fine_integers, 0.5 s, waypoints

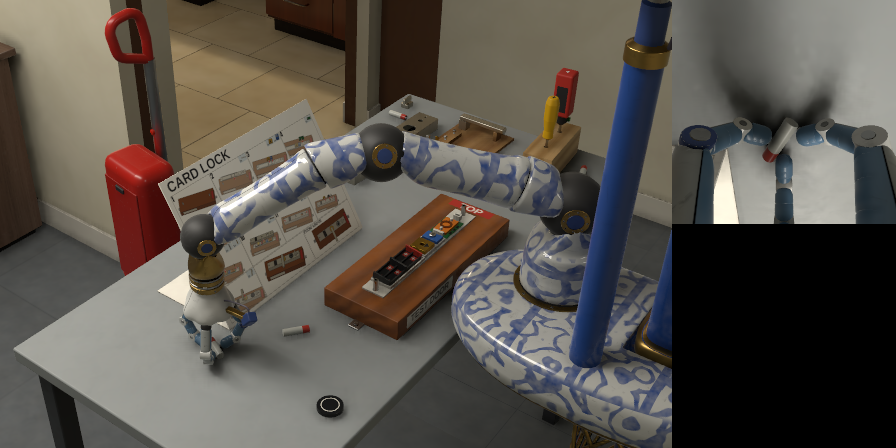R 521 419 4, 0 0 -100, 45 89 0, 28, tips 0 -22 133, 19 11 133, -19 11 133. Base. Camera -417 1313 1151, 49 -66 -56, -80 -60 0
52084,41906,449,7240,30519,-23,2806,0,-2218,13271,1864,1123,13259,-1916,1110,13265,0,0,0

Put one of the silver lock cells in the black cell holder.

52091,41925,410,7241,30516,-18,1317,0,-1697,13271,1098,589,13281,-1099,643,13285,-1,0,0
